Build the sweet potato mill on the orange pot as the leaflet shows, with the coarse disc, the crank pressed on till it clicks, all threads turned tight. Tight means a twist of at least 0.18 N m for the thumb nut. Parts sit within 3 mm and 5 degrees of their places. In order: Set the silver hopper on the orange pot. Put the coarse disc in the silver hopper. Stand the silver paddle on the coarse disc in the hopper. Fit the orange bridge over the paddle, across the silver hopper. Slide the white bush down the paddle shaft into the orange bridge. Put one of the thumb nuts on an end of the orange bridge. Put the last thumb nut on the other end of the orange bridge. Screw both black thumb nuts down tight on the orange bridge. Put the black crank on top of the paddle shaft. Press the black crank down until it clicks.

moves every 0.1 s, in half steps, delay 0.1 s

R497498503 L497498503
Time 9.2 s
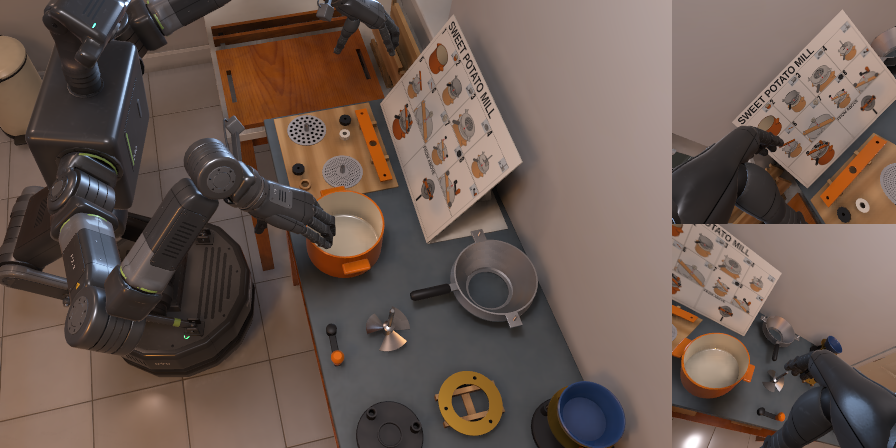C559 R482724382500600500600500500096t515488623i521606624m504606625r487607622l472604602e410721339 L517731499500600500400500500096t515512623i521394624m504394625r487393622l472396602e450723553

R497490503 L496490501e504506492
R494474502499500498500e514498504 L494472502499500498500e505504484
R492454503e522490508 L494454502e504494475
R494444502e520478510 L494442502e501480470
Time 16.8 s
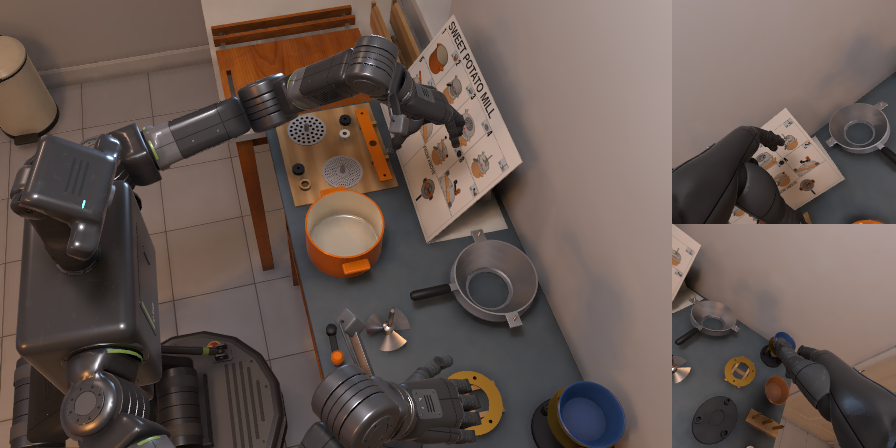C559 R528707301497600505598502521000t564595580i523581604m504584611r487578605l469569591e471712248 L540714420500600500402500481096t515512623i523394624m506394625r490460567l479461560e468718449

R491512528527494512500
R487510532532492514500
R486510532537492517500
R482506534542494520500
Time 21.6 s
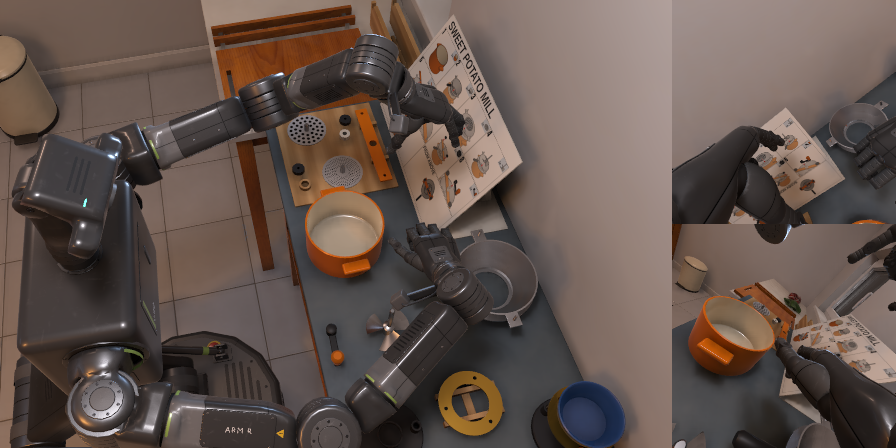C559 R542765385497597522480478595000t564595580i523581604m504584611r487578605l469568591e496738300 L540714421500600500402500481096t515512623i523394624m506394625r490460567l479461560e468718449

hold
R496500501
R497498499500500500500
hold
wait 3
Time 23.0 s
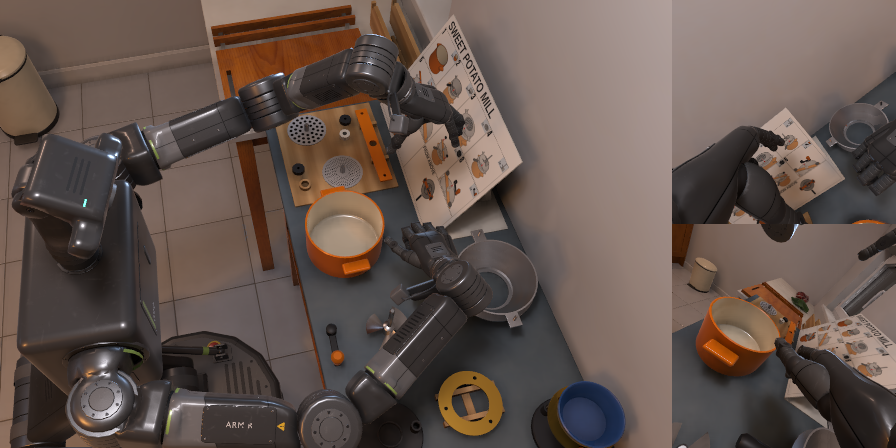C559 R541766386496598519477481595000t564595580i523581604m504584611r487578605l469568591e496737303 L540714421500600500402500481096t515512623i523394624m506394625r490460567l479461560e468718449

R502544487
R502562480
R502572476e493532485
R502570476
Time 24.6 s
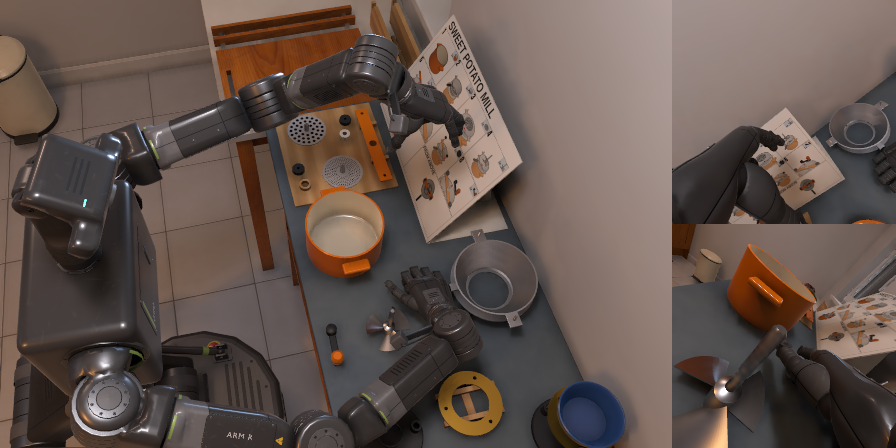C559 R543795377496598519477481595000t564595580i523576603m504579609r487573603l469565589e493751299 L540714421500600500402500481096t515512623i523394624m506394625r490460567l479461560e468718449

Ri500489492m500488491r500488491l501491492
Ri500490491m500489490r500490490l501493492
Ri500492490m500491489r500491490l501494491
Ri500493490m501492489r500493489l500495491
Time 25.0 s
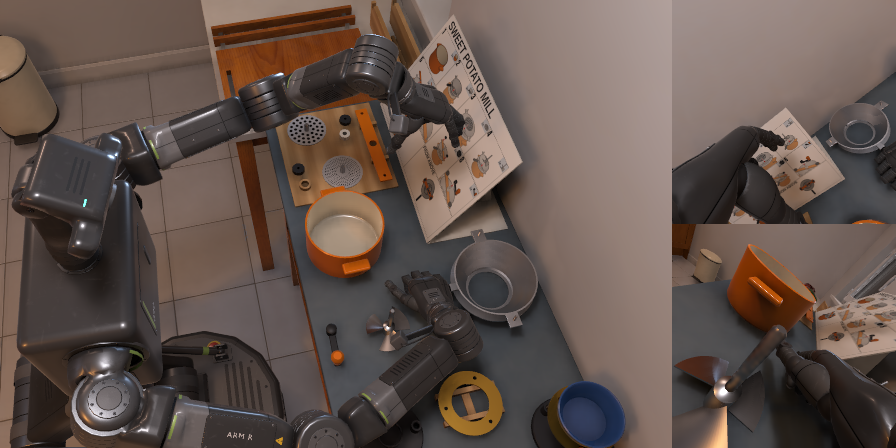C559 R543795377496598519477481596000t564595580i522561591m504562596r488557590l471553578e493751299 L540714421500600500402500481096t515512623i523394624m506394625r490460567l479461560e468718449

Ri500494490m501493489r500494489l500496491
Ri500494490m500493488r500494489l500496491
Ri500494489m500493488r500494488l500500501
Ri500495489m500494488r500495488
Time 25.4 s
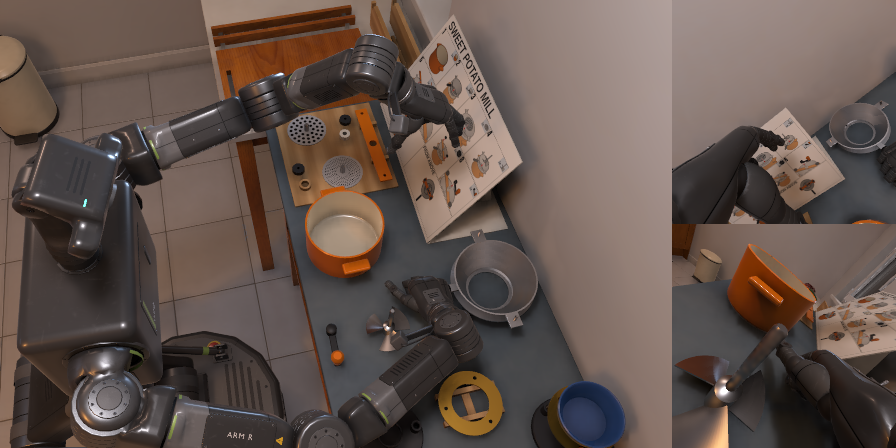C559 R543796377495598518477481596000t564595580i522553578m505553581r488549576l471547568e493751299 L540714421500600500402500481096t515512623i523394624m506394625r490460567l479461560e468718449

Ri500501500m500500501r500500501l501500500
Ri500501500m500501500r501500500l500500499
Ri500500499m500500499
Ri500500499m500500499r500500499l500500499
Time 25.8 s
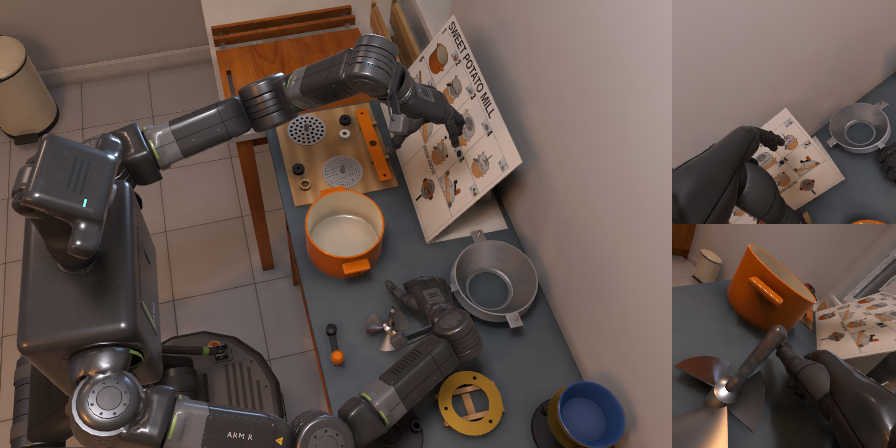C559 R543795377495598519477481595000t564595580i522551574m505550577r488547572l471548570e493751299 L540714421500600500402500481096t515512623i523394624m506394625r490460567l479461560e468718449

Ri500500499m500500499r500500499
Ri500500498m500500498r500500499
hold
Rr500500499
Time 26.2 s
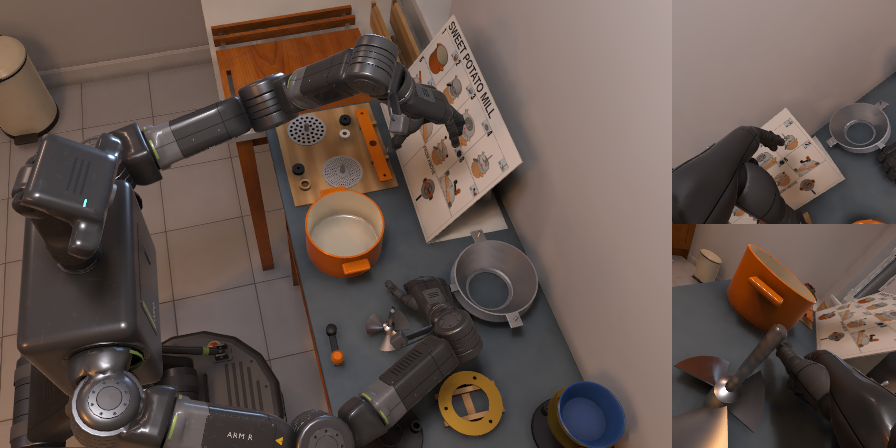C559 R543796377495598519477481595000t564595580i522550571m505550573r488547570l471548570e493751299 L540714421500600500402500481096t515512623i523394624m506394625r490460567l479461560e468718449

Ri500500498m500500498r500500499
hold
Rm500500498r500500499
R500490500 L492500503500502500500t500495501i501509501m500506500
R500478500m500500498r500500499 L484502510500504500500t500489501i501514501m500511500
R498456501i500500498 L470506523499508498500t500489501i500514500m500512500e482514540
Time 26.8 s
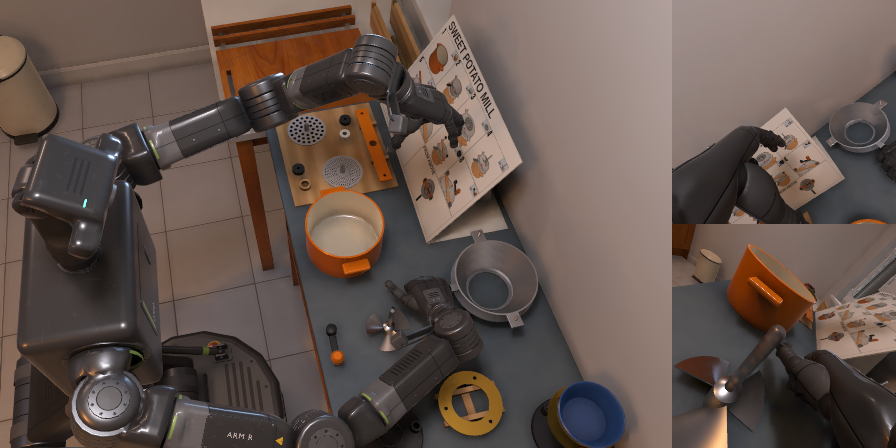C559 R543795377495598519477481595000t564595580i522550570m505550571r488546569l471548570e493751299 L540714421500600500402500481096t515511623i523397625m506395625r490460567l479461560e468718449

R496436499502502499500i500500499m500500499 L456508538499514498500t500487500i500511500m500512500e467514564
R492412501506502498500 L446512546499518496500t500488500i500512500m500512500e455514579
R483390506509500497500i500500499m500500499 L442512547499520498500t500488500i500513500m500512500e448512579
R459396516511500496500l500500499 L442514547499520498500t500487500i500512500m500512500e443510576
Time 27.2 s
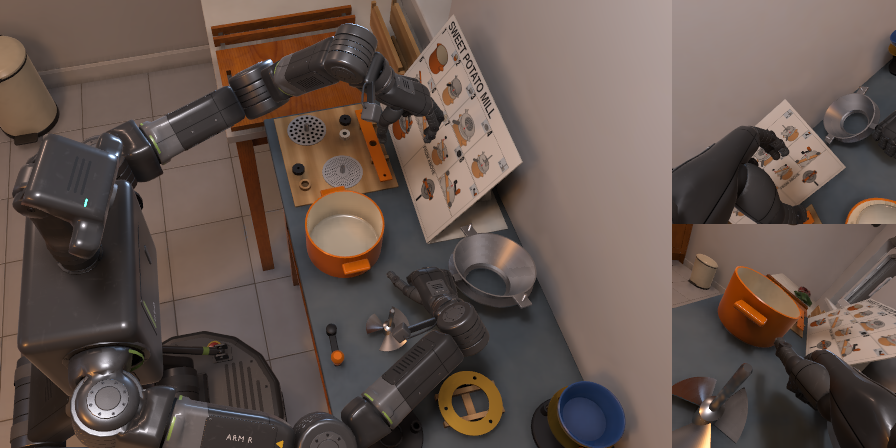C559 R542782378494598521479479595000t564595580i522550568m505550570r488546570l471548571e494747297 L532717428502600500400502491063t515493624i524417625m506413625r490460567l479461560e462721460

R427424527511500496500i500500498m500500498r499500497l500500497 L442514547499520498500t500489500i500512500m500512500e441514570
R400454536512500498500i500500498m500500498e490508451 L444514546499520498500t500490500i500507500m500512500
R387470542512500498500m500500498e488512458 L443514544499520498500t500491500i500505500m500510500
R386478544512502498500i500500498m500500498e489512468 L443512544499518498500t500492500i500503500m500505500
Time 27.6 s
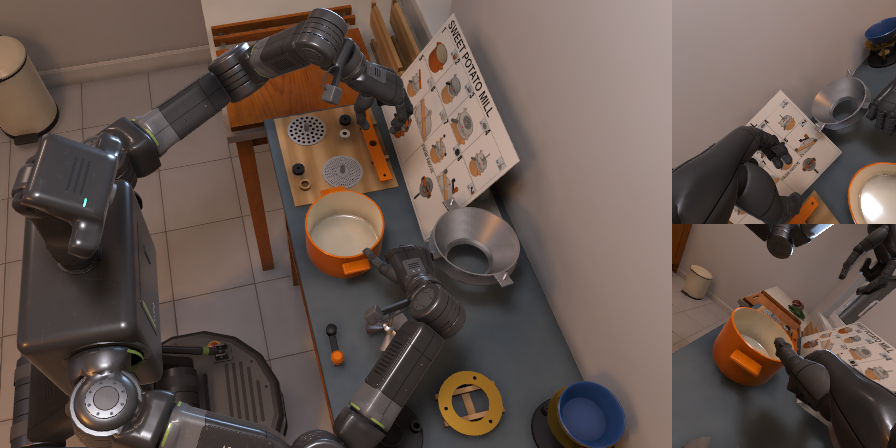C559 R527769384495596527479472594000t565595580i522550566m505549569r488545569l471547571e493745289 L521720438503600499400503505036t515480624i524430625m506429625r490460567l479461560e451724474

R384480545511500496500m500500498r500500498e490510478 L444512546499518498500t500497500m500503500
R384482543509500497500i501500498e496508487 L444514546499520498500
R386480543509500497500m500500498e498504494 L444514546499520498500t500493498i499505499m500505498r500500498l500499498
R387480542510500499500r500500498e501500502 L443514544499520498500t500498500i500501500m500501500r500500499l500500499
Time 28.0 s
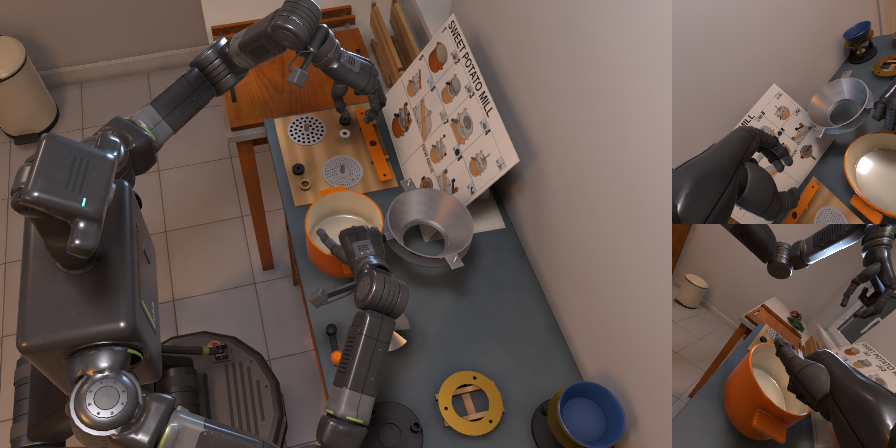C559 R505765393495594533480467592000t565595580i523550565m505549568r488545568l471547570e491746284 L510723447505600499402505518027t515475624i524433625m506433625r490460566l479461560e440729483

R388476544512500498500i500500498m500500497e504496511 L445512544499520498500t500494499i500503499m500503499l500500499
R386480543512500498500e506496519 L445512544499520498500t500502501i500498501m500498501r500500501l500500501
R386480543511502496500r500500498 L446514546499518498500
R395488539509500497500i500500498l500500498 L443512544499518498500
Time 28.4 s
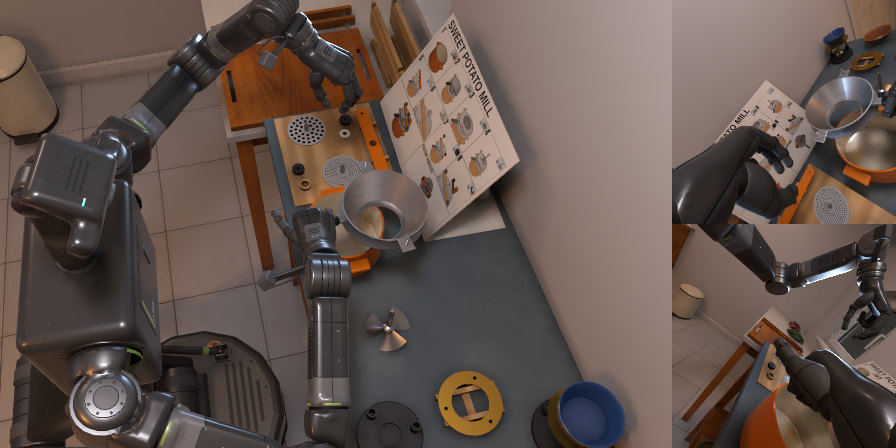C559 R483762402495592539480461590000t565595580i523549565m505548567r488545568l471547570e492746286 L499726456506600497405507531022t515471624i523434625m506435625r490460566l479461559e427733490

R410500532508500497500 L445512544499518498500
R436524522506500498500r500500498 L451512537499516498500
R463542510 L463508527499514498500
R486550503503500497500 L478504516
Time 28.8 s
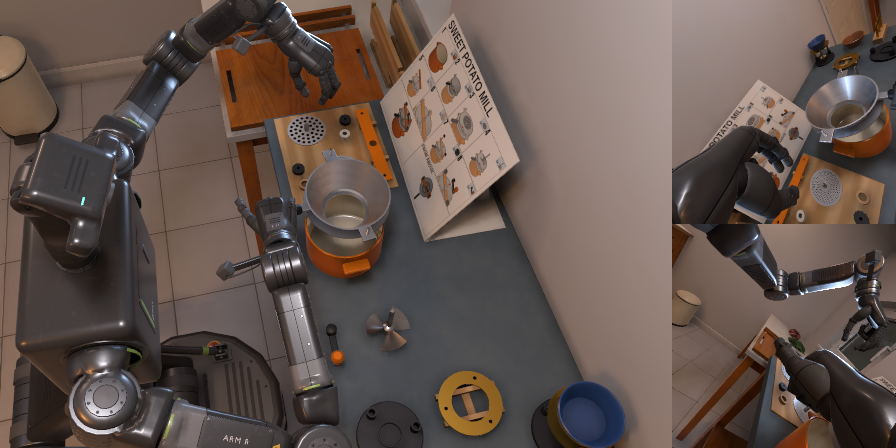C559 R467763409495590543481457588000t565595580i523549565m505548567r488544568l471547570e493748293 L490729464507600496409508541025t515473624i523433626m506433625r490460566l479461560e413735495

R496542499r500500498 L491500505
R501526497
R499510496
Rr500500497
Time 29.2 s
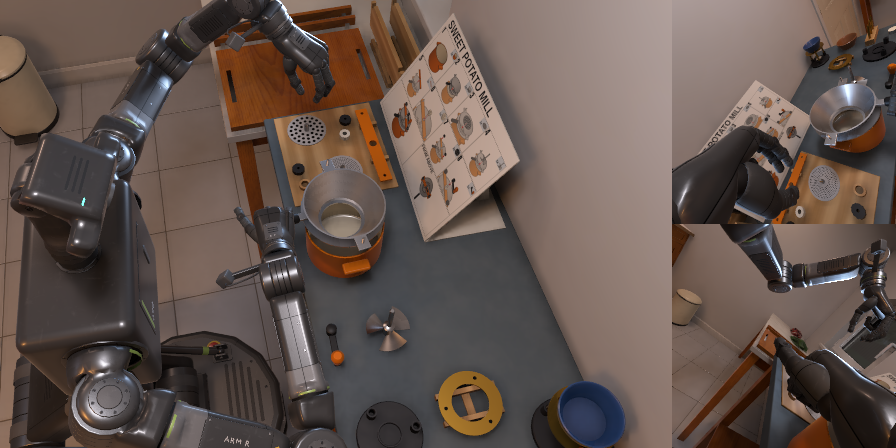C559 R466772409495590544481456588000t565595580i523549565m505548567r488544567l471547570e491755293 L488730466508600496411509544025t515473624i523433626m506433625r490460566l479461560e408735496

R497496497501500496500i500500498
hold
hold
R499496498501500496500
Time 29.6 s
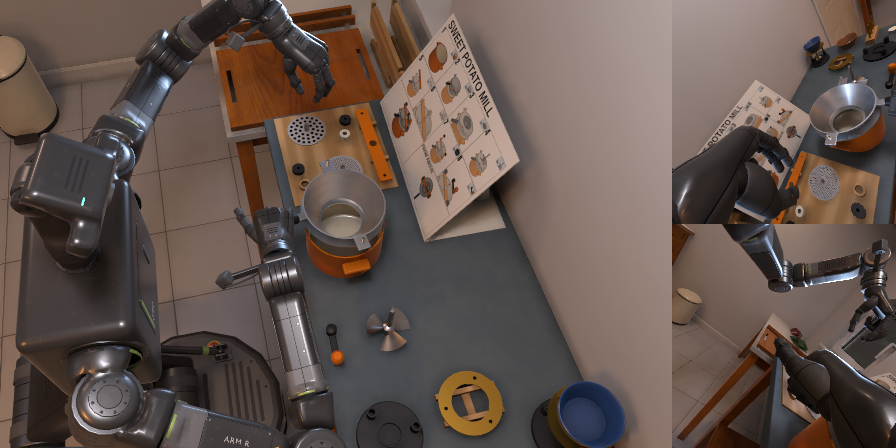C559 R466773409496590544481456588000t565595580i523549565m505548567r488543567l471547570e491755292 L488730467508600496410509544025t515473624i523433626m506433625r490460566l479461560e408735496

hold
L497496497
L496494495
hold
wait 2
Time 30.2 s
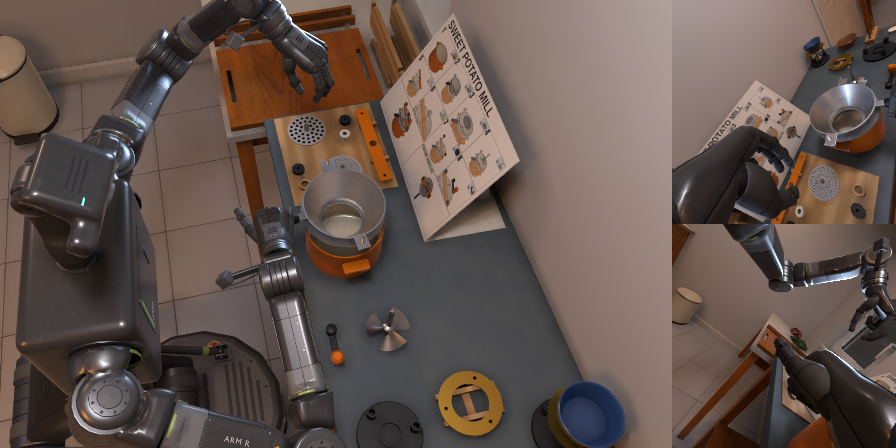C559 R466773409496590544481456588000t565595580i523549565m505548567r488543567l471547570e491755293 L487729466508600496410509544025t515473624i523433626m506433625r490460566l479461560e409735496

R499498496503504495500
R499500496502508493500
R501504497503514489500
R502508499502516487500
R501512497503514489500
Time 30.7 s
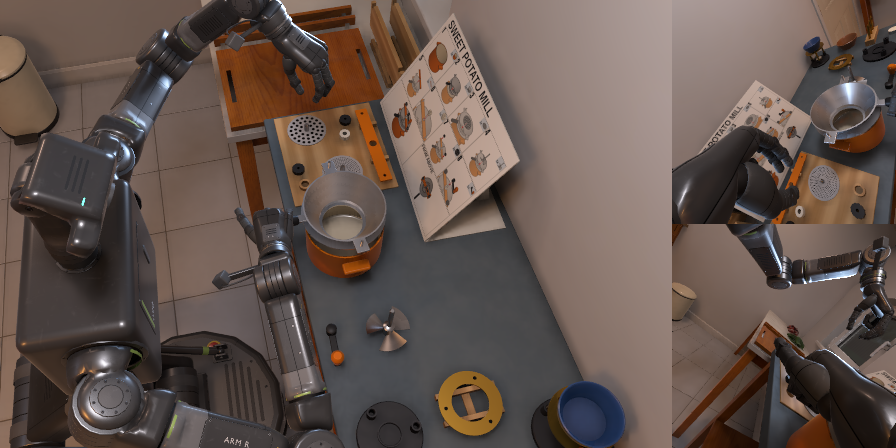C559 R466773409498590544483456588000t565595580i523549565m505548567r488543567l471547570e490757293 L487729466508600496410509544025t515473624i523433626m506433625r490460566l479461560e409735496

R501514497
R499508496
hold
hold
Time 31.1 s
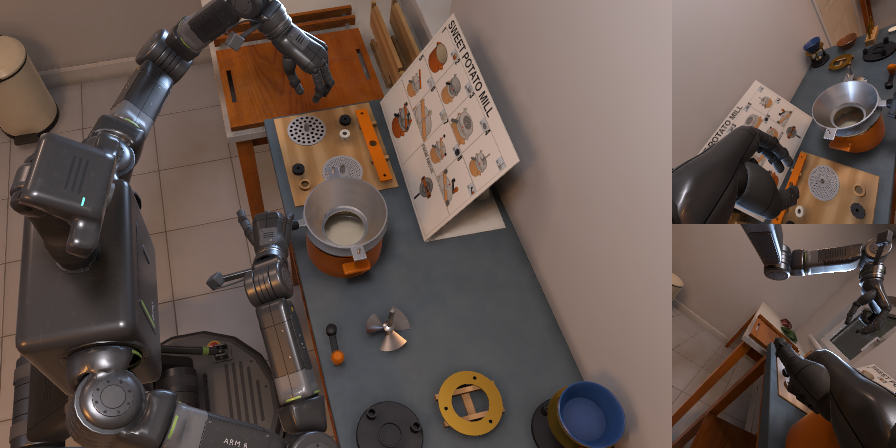C559 R467776410506589545488456589000t565595580i523549565m505548567r488543567l471547570e488762293 L487729466508600496410509544025t515473624i523433626m506433625r490460566l479461560e409735496

R499496496499500496500
hold
hold
R498500501503500497500
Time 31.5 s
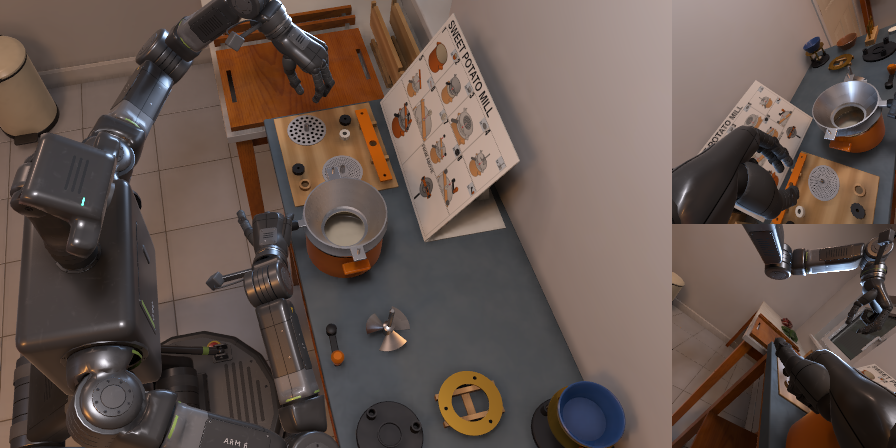C559 R467776409506589544488457589000t565595580i523549565m505548567r488543567l471547570e488761293 L487729466508600496410509544025t515473624i523433626m506433625r490460566l479461560e409735496

R499506503
R498510501
R499510498
R499508498
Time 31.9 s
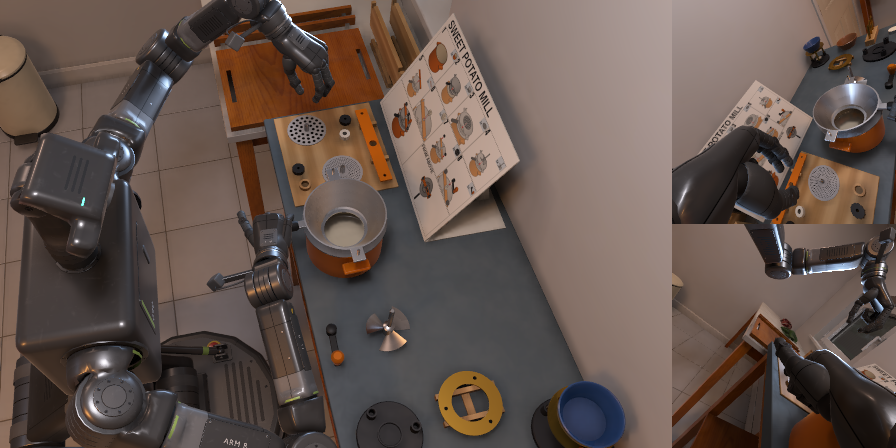C559 R467778410506589545488455589000t565595580i523549565m505548567r488543567l471547570e487763293 L487729466508600496410509544025t515473624i523433626m506433625r490460566l479461560e409735496

R499508498
hold
hold
hold
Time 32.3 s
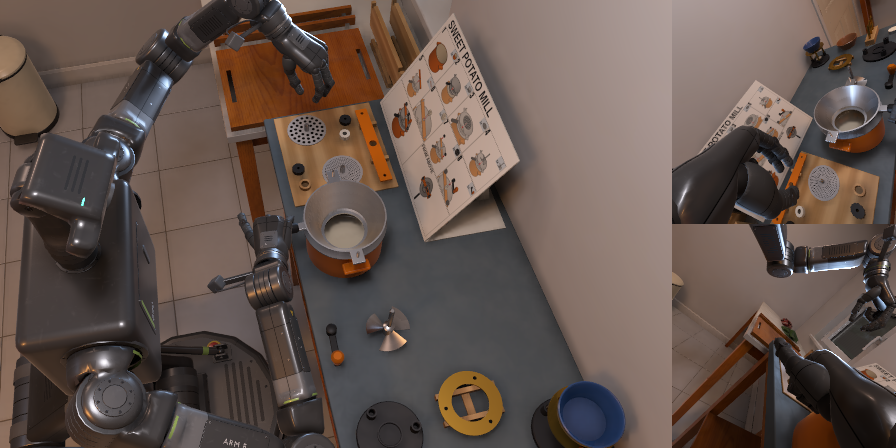C559 R467780410506589546488455589000t565595580i523549565m505548567r488543567l471547570e487764293 L487729466508600496410509544025t515473624i523433626m506433625r490460566l479461560e409735496

Rl500500498
hold
R501496496
hold
hold
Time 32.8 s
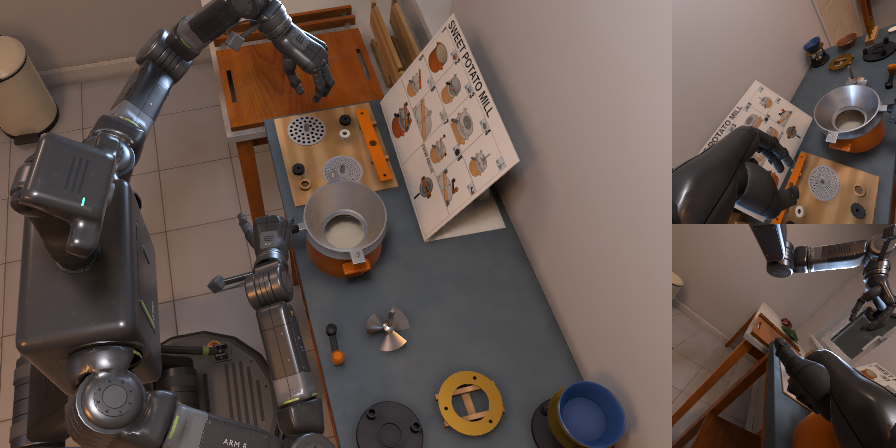C559 R467780410506589545488455589000t565595580i523549565m505548567r488543567l472546570e487764292 L487729466508600496410509544025t515473624i523433626m506433625r490460566l479461560e409735496

hold
R499496498500500500500m500500498r500500498 L497506503502498499500
R499494498i499499507m500500509r500502508l499502504 L495518510502496499500
Ri499512529m500514532r500515529l498511515 L493540523500488500500
